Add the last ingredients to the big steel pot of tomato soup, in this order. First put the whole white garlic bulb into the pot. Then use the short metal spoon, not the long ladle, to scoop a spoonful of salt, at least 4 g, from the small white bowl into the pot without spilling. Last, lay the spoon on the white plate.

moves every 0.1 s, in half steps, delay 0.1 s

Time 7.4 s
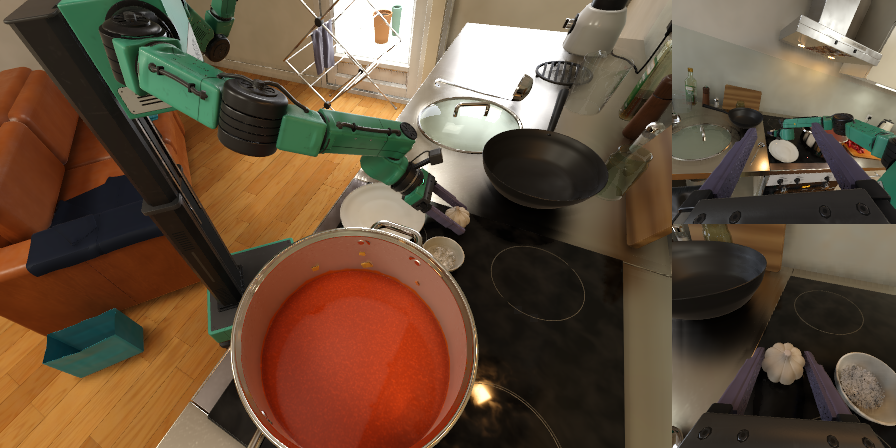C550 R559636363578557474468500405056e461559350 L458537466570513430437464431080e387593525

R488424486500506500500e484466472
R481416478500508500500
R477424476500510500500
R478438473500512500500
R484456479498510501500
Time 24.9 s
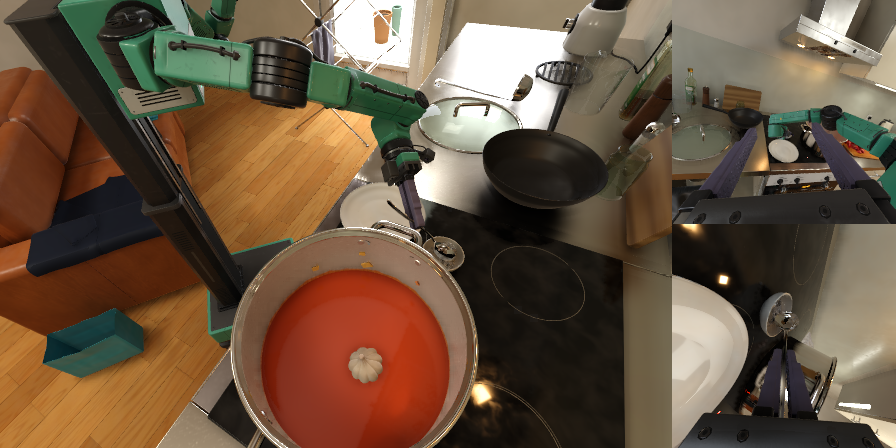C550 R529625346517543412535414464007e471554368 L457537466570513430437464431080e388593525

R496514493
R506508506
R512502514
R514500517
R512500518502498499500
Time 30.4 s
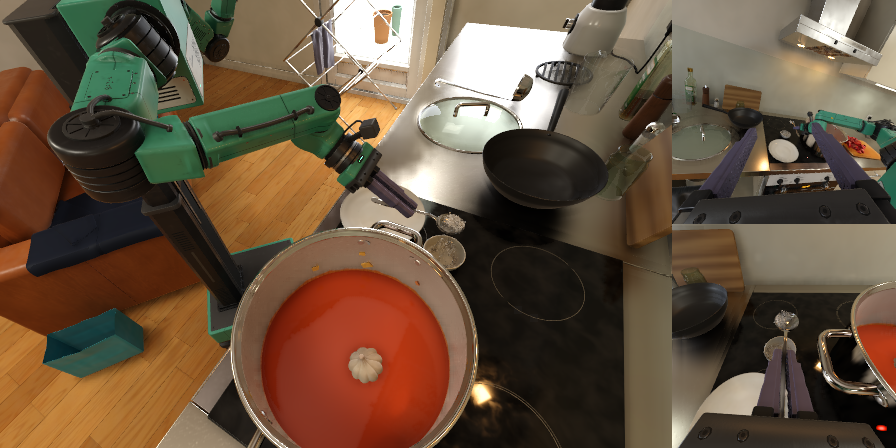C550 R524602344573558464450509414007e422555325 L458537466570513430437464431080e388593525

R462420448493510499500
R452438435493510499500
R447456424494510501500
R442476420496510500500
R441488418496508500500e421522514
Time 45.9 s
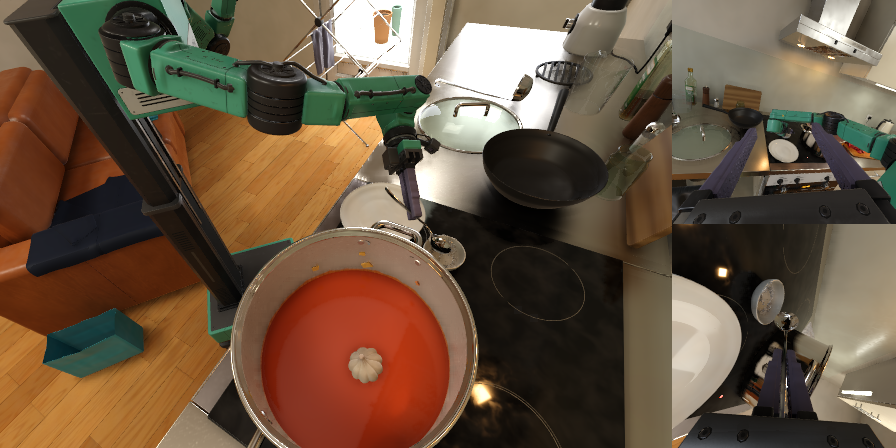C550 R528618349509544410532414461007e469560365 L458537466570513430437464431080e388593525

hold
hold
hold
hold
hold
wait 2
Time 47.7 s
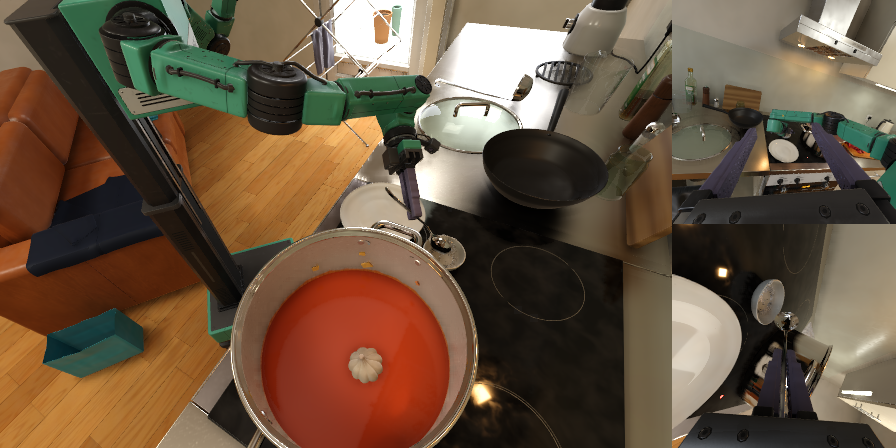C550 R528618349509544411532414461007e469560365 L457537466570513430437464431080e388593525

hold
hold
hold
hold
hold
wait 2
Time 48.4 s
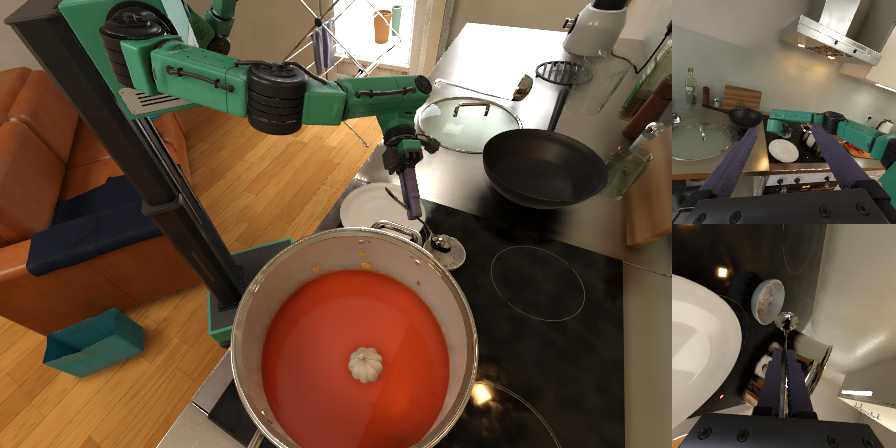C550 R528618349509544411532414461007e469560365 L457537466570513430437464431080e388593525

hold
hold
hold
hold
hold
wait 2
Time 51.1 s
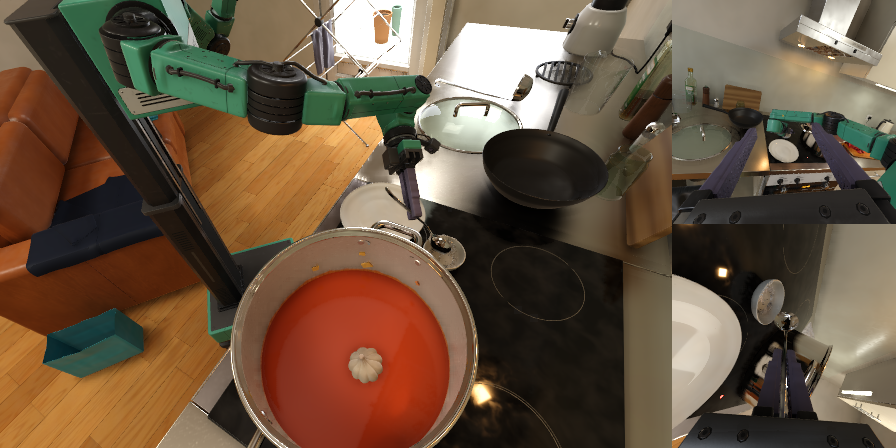C550 R528618349509544411532414461007e469560365 L457537466570513430437464431080e388593525

hold
hold
hold
hold
hold
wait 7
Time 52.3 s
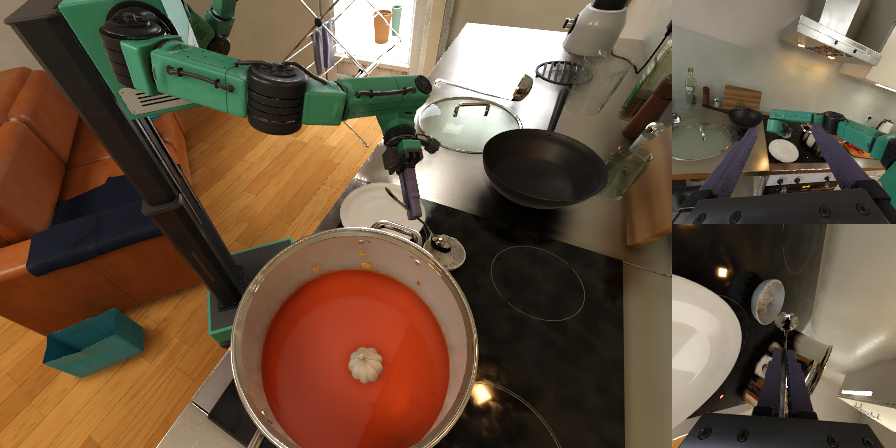C550 R528618349509544411532414461007e469560365 L457537466570513430437464431080e388593525

hold
hold
hold
hold
hold
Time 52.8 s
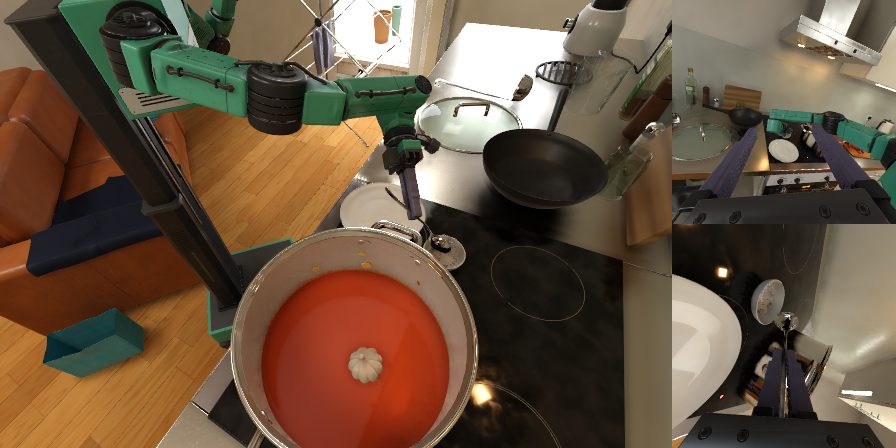C550 R528618349509544411532414461007e469560365 L457537466570513430437464431080e388593525

hold
hold
hold
hold
hold
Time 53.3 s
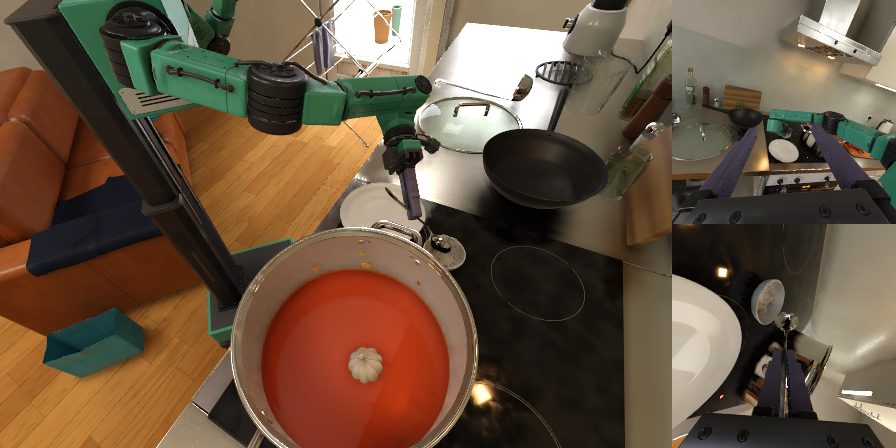C550 R528618349509544411532414461007e469560365 L457537466570513430437464431080e388593525

hold
hold
hold
hold
hold
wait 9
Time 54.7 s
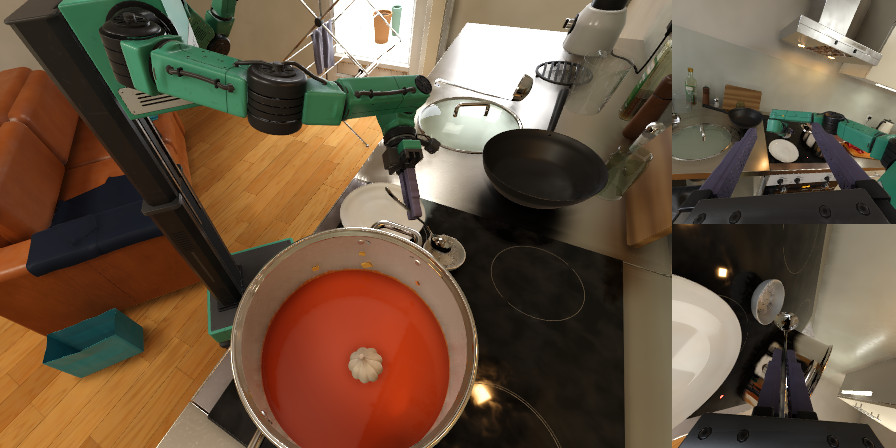C550 R528618349509544411532414461007e469560365 L457537466570513430437464431080e388593525

hold
hold
hold
hold
hold
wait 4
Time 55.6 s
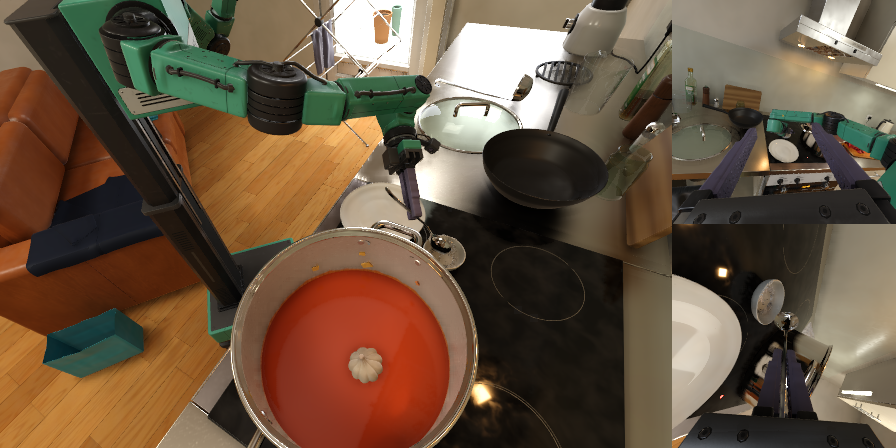C550 R528618349509544411532414461007e469560365 L457537466570513430437464431080e388593525

hold
hold
hold
hold
hold
hold
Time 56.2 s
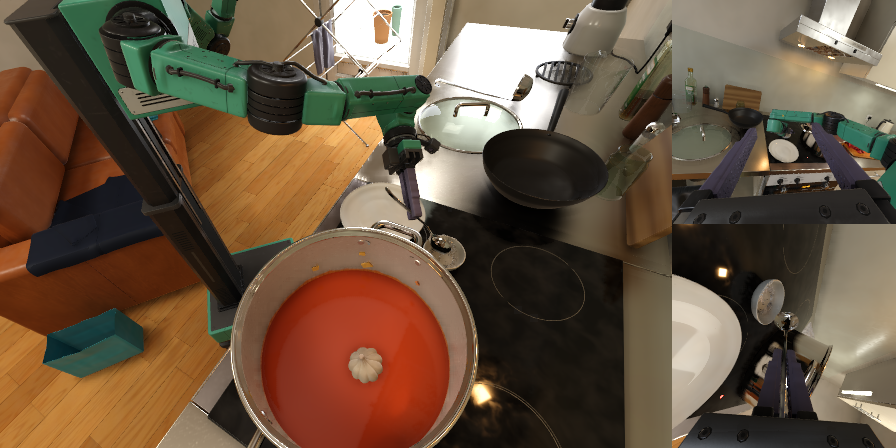C550 R528618349509544411532414461007e469560365 L457537466570513430437464431080e388593525

hold
hold
hold
hold
hold
R494526494500492500500e498502497
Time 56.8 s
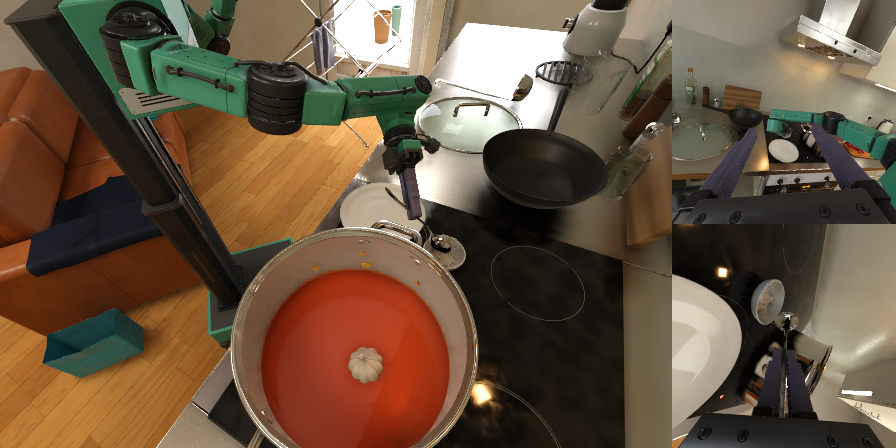C550 R528618349509544411532414461007e469560365 L457537466570513430437464431080e388593525

R490550487500482500500e496502489
R490544485500478500500e490496478
R491524489502478499500e490492474
R493510495502480499500
R497502504500482500500
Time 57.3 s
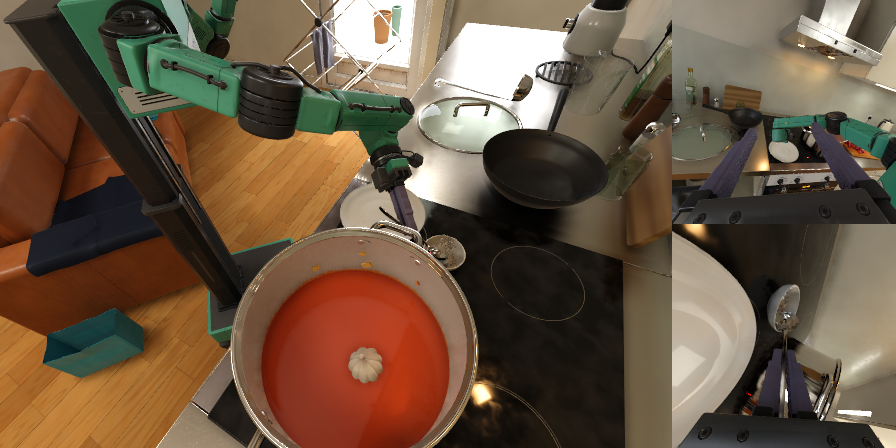C550 R526627347526543414538413468007e467559358 L457537466570513430437464431080e387593525

R505500513501488502500
R510500522
R513500523507500496500
R511502517512500489500
R509502509517500486500
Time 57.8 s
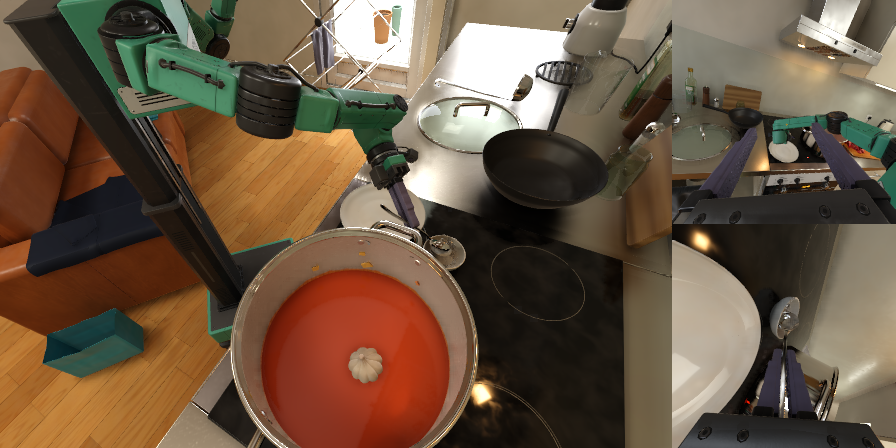C550 R530628352533546418535413465007e467559359 L458537467570513430437463431080e387593525

R506502503521500484500
R505502502525502479500
R504502500528502476500
R502500499528502476500
R499502498526502477500
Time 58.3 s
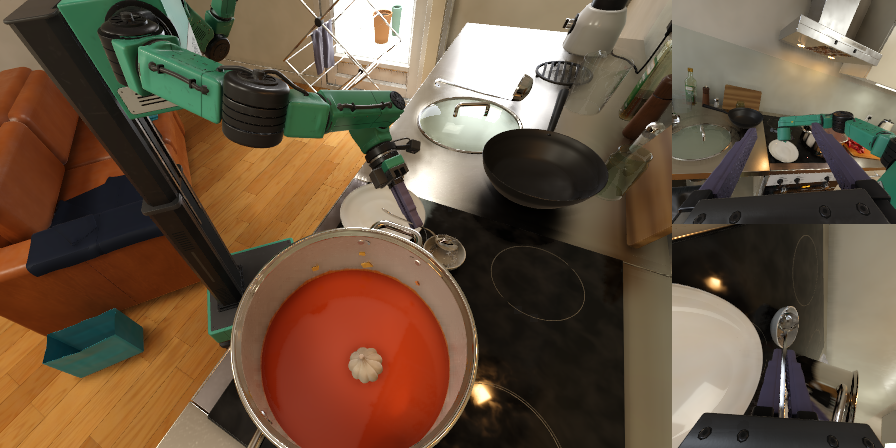C550 R531629352542558430517419444007e462557350 L458537466570513430437464431080e387593525

R495504496525504479500
R494506494527504478500
R494508494527504478500
R493508495525504479500
R494508497525504479500
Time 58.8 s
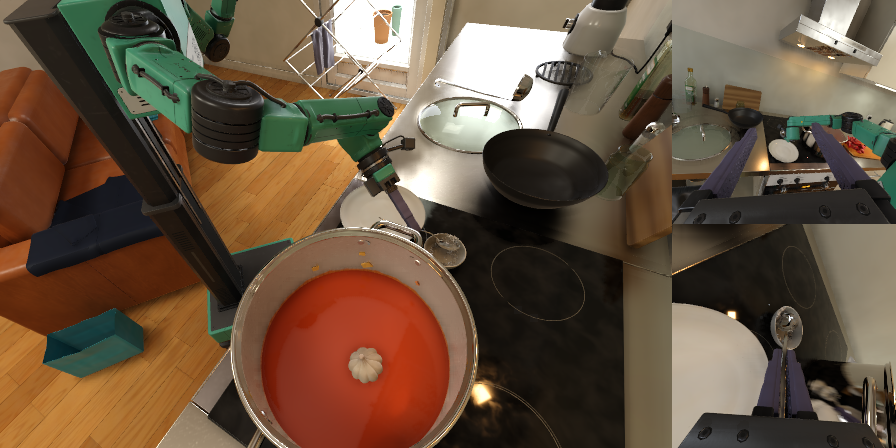C550 R530631350552564443500434425007e455556341 L457537466570513430437464431080e387593525

R494508497527504478500
R495508498527506478500
R495508498528506480500
R495508498528506480500
R496508500528506480500
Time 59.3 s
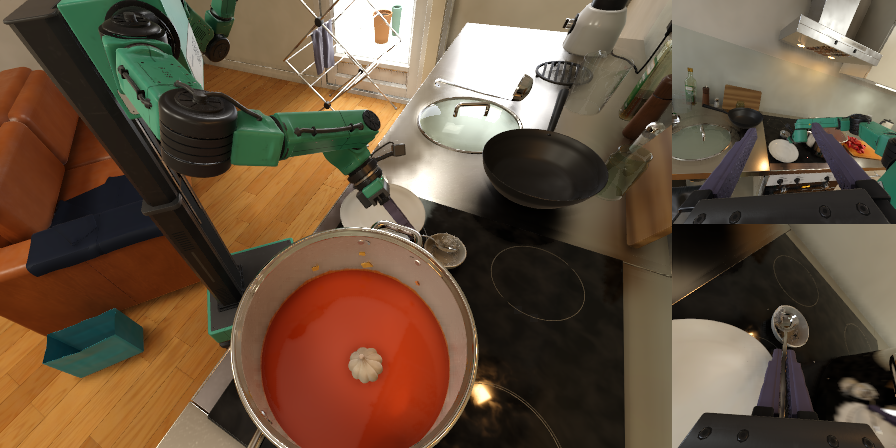C550 R529634350561566456486454412007e447555335 L457537466570513430437464431080e387593525

R496504500528506480500
R497502499530506479500
R497500499531508481500
R496500500531508481500
R496496500531508481500
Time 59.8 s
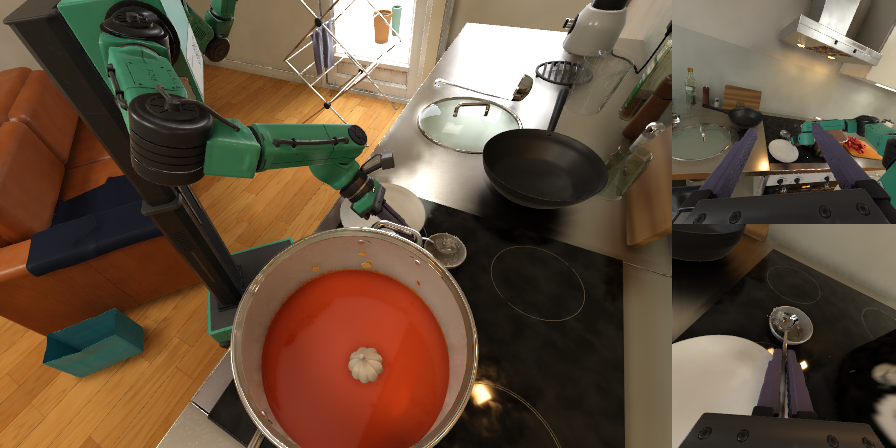C550 R529635350572563471473488405007e440554331 L457537466570513430437464431080e387593525

R496492500529506482500
R497492502523504487500
R498494501516504491500
R498496501512504493500
R498496501510502494500
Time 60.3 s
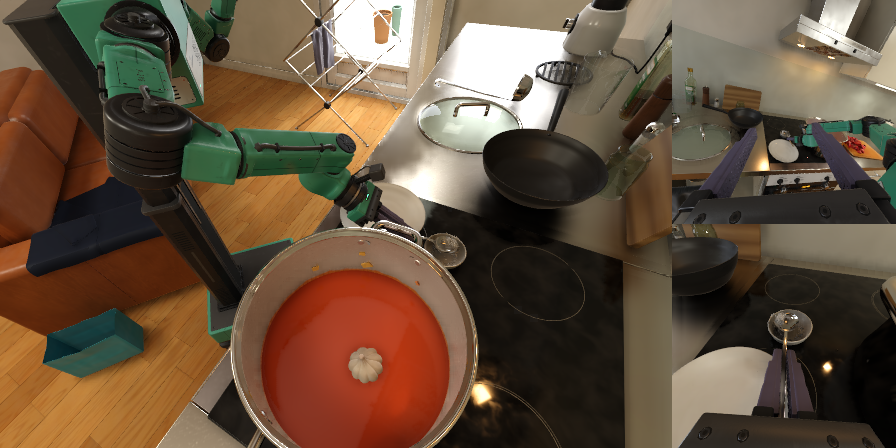C550 R529634350577560479468507405007e436552329 L457537466570513430437464431080e387593525

R498494501510502494500
R498492501509502495500
hold
hold
hold
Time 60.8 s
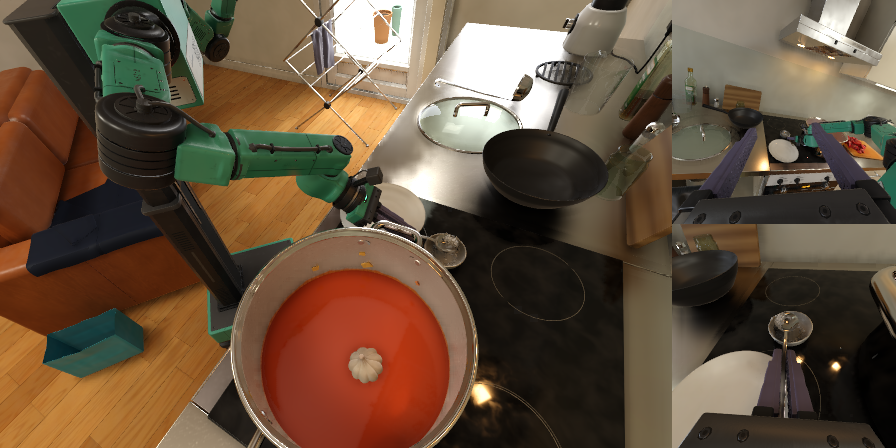C550 R529633350578559481468513406007e435552328 L457537466570513430437464431080e387593525

hold
hold
hold
hold
hold
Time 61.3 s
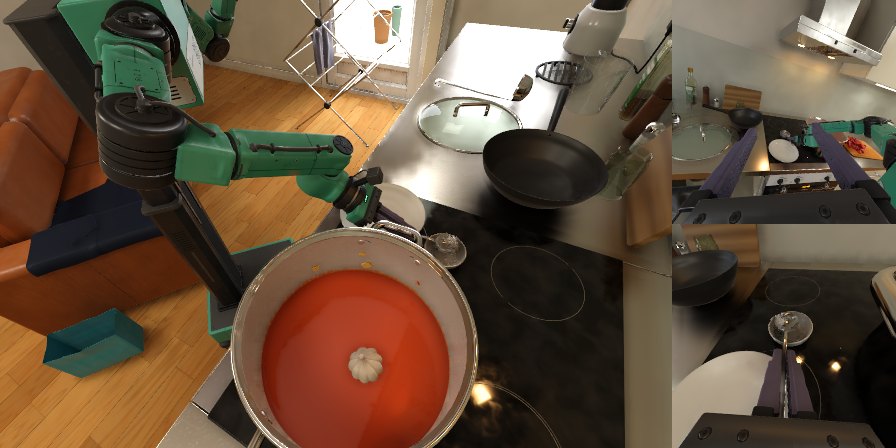C550 R529633350578559481468513406007e435552328 L457537466570513430437464431080e387593525

hold
hold
hold
hold
hold
hold
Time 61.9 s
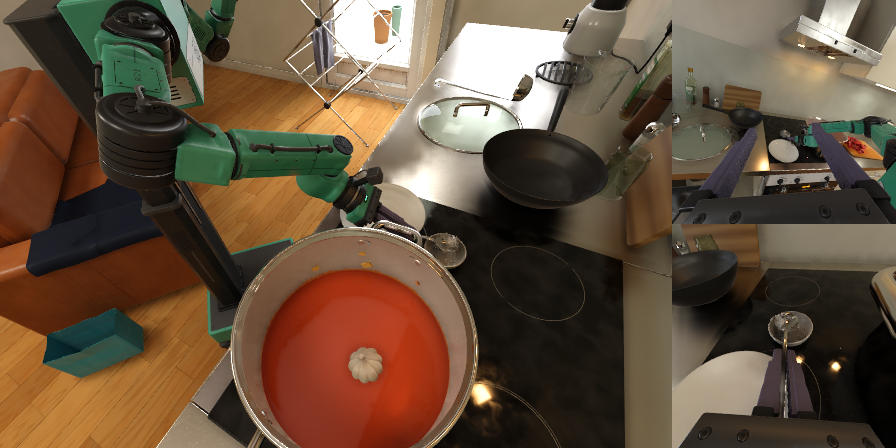C550 R529633350578559481468513406007e435552328 L458537466570513430437464431080e387593525

hold
hold
hold
hold
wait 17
R496490500500502500500
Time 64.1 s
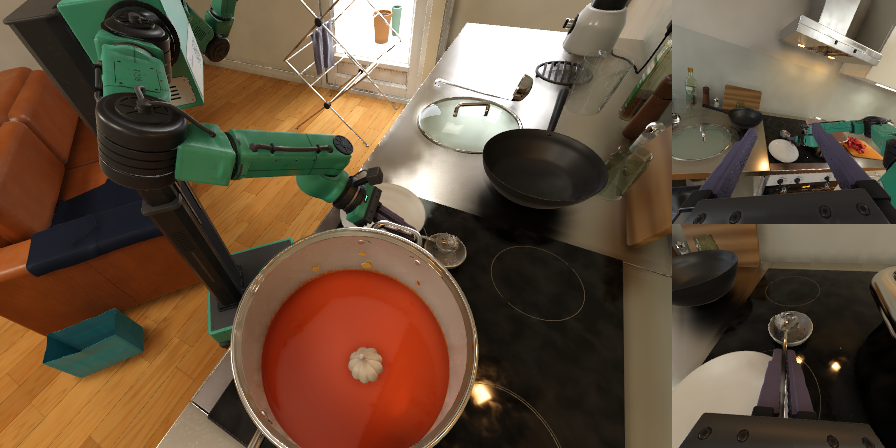C550 R529633350578559481468513406007e435552328 L458537466570513430437464431080e387593525

R494478497499504498500
R493458495499504498500
R492438493497506499500
R490418490496508500500
R490406485496510500500
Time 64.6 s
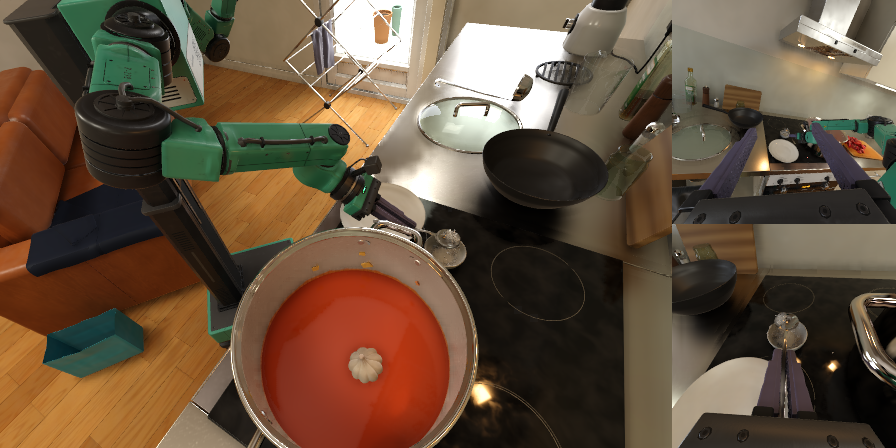C550 R528623348578559477463512408007e429549326 L458537466570513430437464431080e387593525

R484402479496512500500
R479406470496512500500
R471412459493514499500
R462422448493514499500
R453438437496514500500
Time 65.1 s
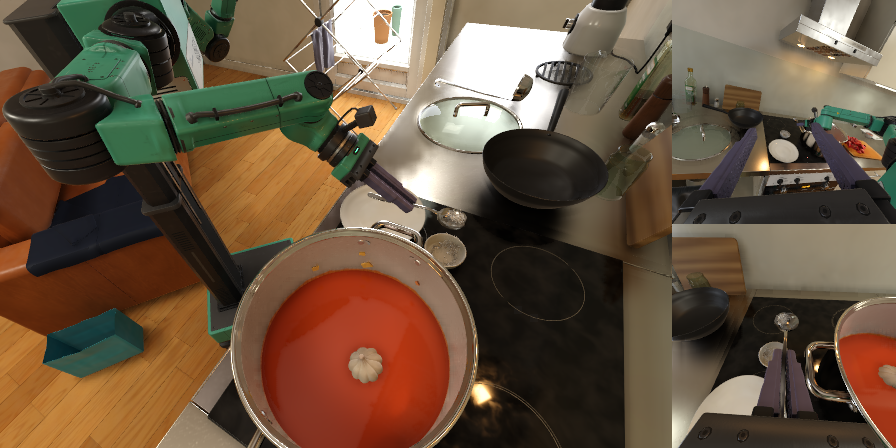C550 R522598340574558465453507412007e416544324 L458537466570513430437464431080e387593525

R448454426496514500500e434492500
R442472420494512501500
R440488417494512501500
R440498417496510500500
R439502419496510500500
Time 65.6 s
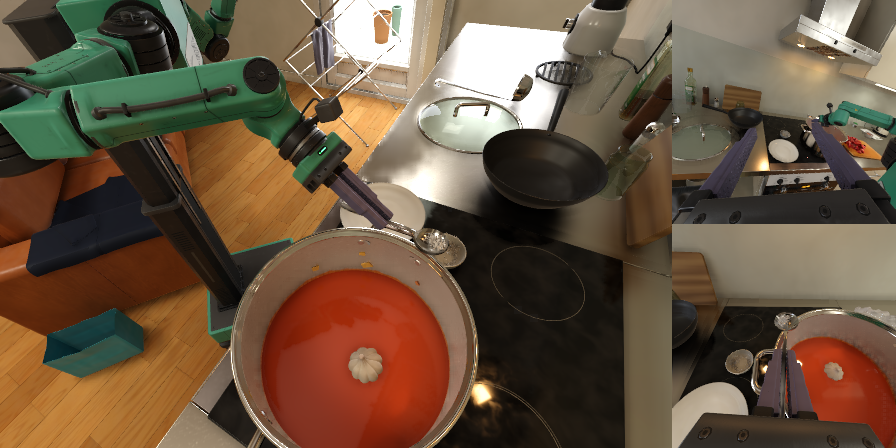C550 R507590319569557455443503418007e396540325 L457537466570513430437464431080e387593525

R441510423496510500500
R447520429497508502500
R455530440e468502513
R466534455500502500500e475506509
R477528471
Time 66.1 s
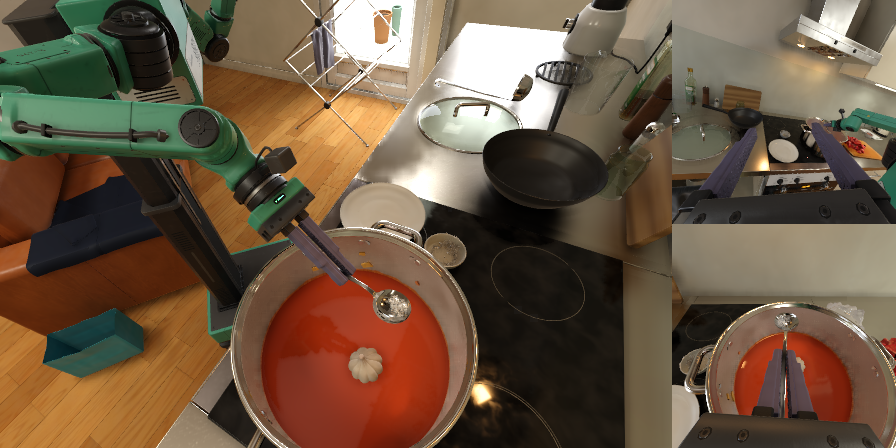C550 R493595300565556449438500421007e385539330 L457537466570513430437464431080e387593525

R484518484
hold
hold
R499498503
hold
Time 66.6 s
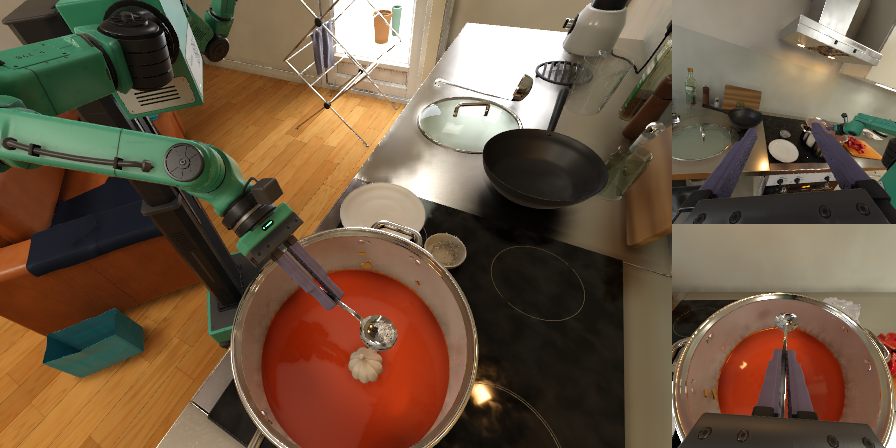C550 R491599297565556449438501422007e385539330 L457537466570513430437464431080e387593525

hold
hold
hold
hold
hold
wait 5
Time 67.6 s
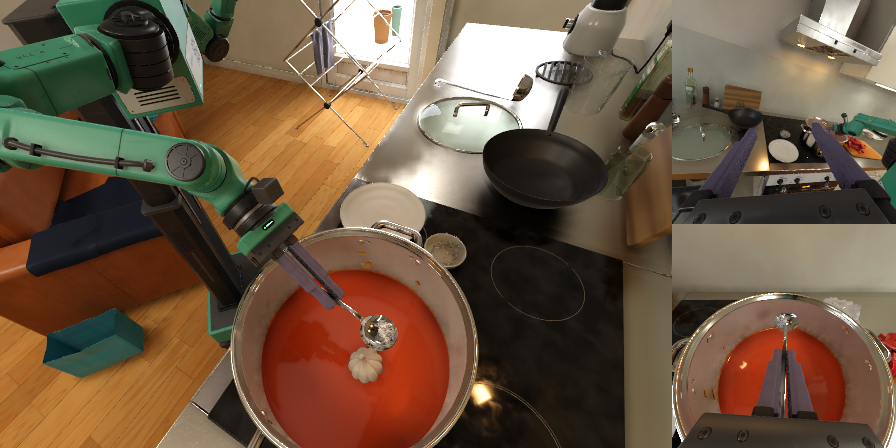C550 R491599297565556449438501422007e385539330 L457537466570513430437464431080e387593525

R498498501469474522500
R498498501438450546500
R498498501428440556500
R498498501429440558500
R498498501428440556500
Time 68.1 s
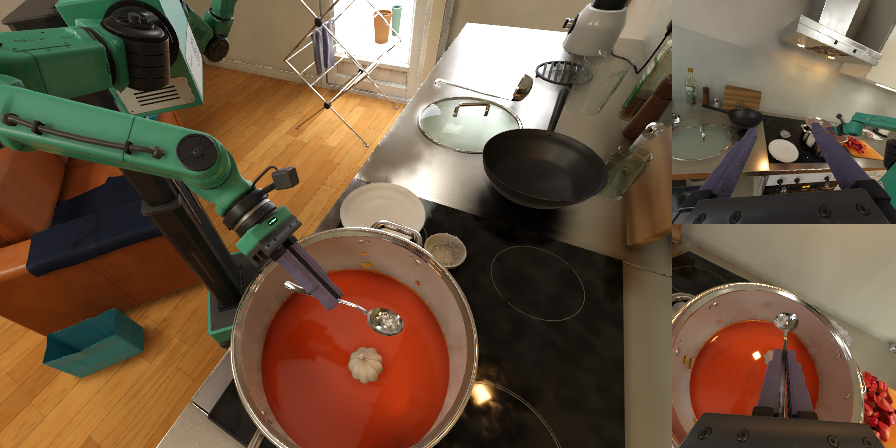C550 R491599297565556449477450417007e391526331 L457537466570513430437464431080e387593525

R498496501430440555500
R498496501430440555500
R497498502428440556500
R497498502428440556500e537464516
R498498501435444552500e517484509
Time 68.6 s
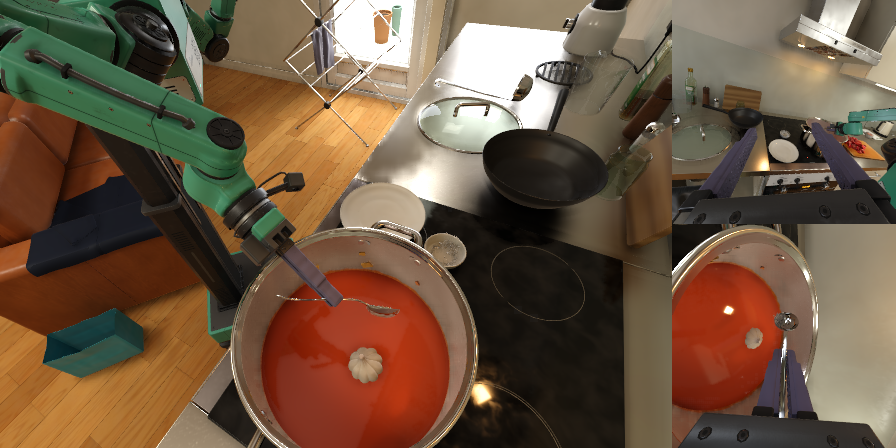C550 R491599297565556448556419483007e402513335 L457537466570513430437464431080e387593525

R498496501458464532500
R497496499
hold
hold
hold
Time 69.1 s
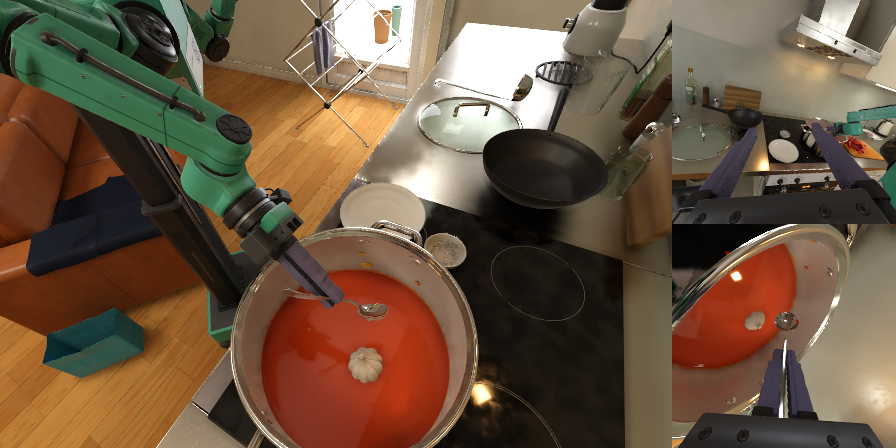C550 R491599297565556449568427508007e403513335 L457537466570513430437464431080e388593525

hold
hold
hold
hold
hold
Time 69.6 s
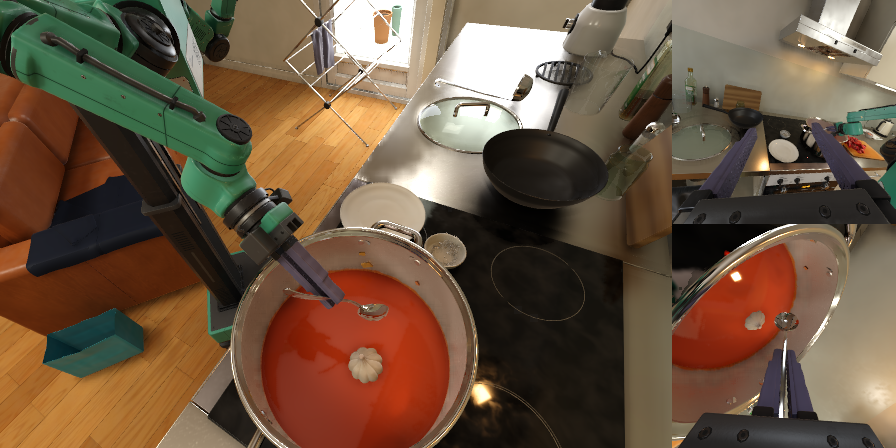C550 R491599297565556449568427507007e403513335 L457537466570513430437464431080e388593525

hold
hold
hold
hold
hold
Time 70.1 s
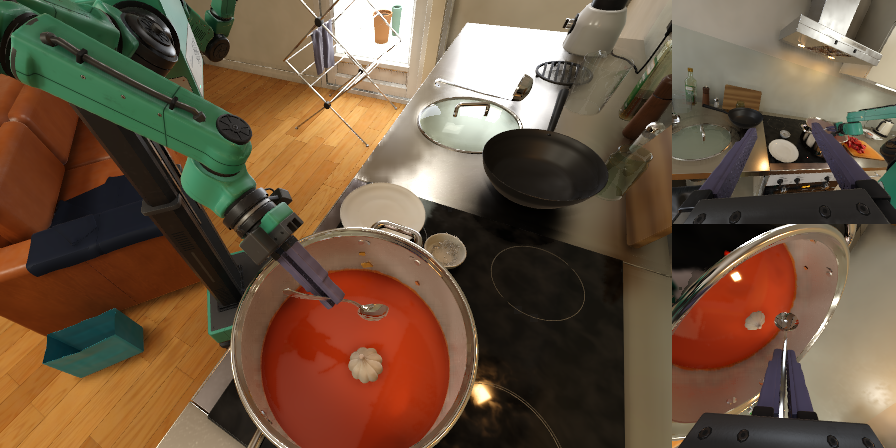C550 R491599297565556449568427507007e403513335 L457537466570513430437464431080e388593525

hold
hold
hold
hold
hold
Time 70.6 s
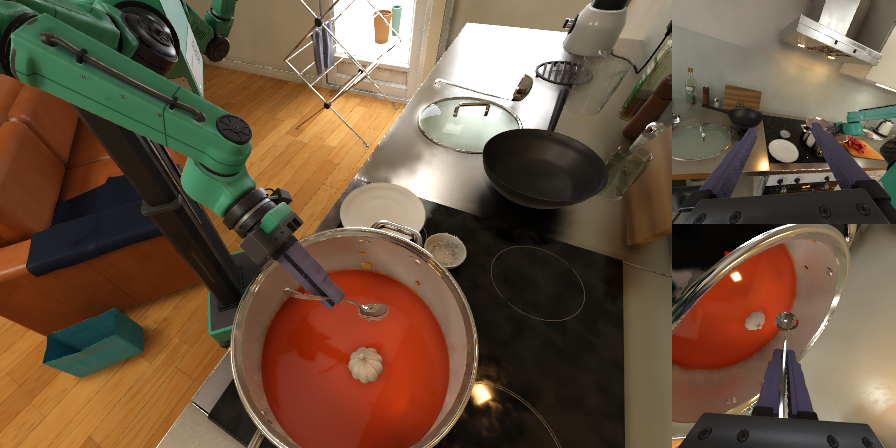C550 R491599297565556449568427507007e403513335 L457537466570513430437464431080e388593525

hold
hold
hold
hold
hold
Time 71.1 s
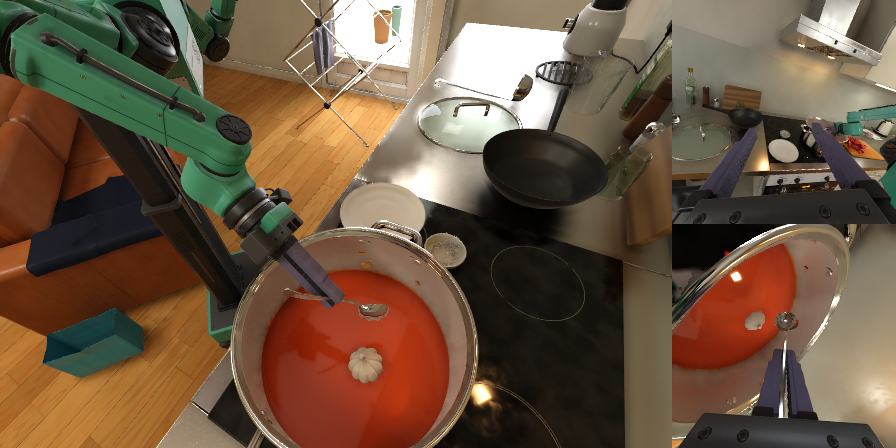C550 R491599297565556449568427507007e403513335 L457537466570513430437464431080e388593525

hold
hold
hold
hold
hold
